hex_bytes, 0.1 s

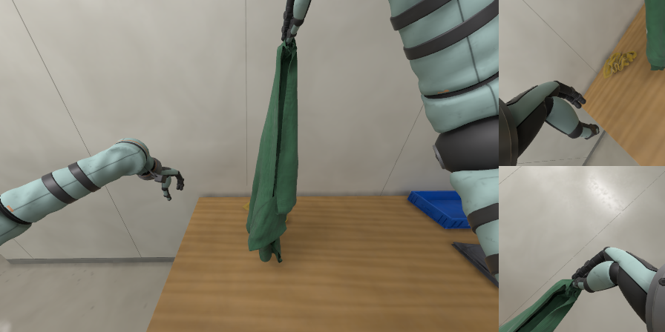R 78 -73 427, -18 76 62, -21 -64 73, 0, tips 11 33 105, 18 41 105, 2 41 103. L -253 347 453, 0 100 0, -26 0 -97, 44, tips 13 -11 105, 18 -68 105, 4 -68 105. Base. Head 0 28. Camera 775, 0 48 88, 100 0 0

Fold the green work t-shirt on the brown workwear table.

7FE80B7FD800800800FFF80080080080080080080080080080080080080080080075F800800800800800800800800800800800800800800
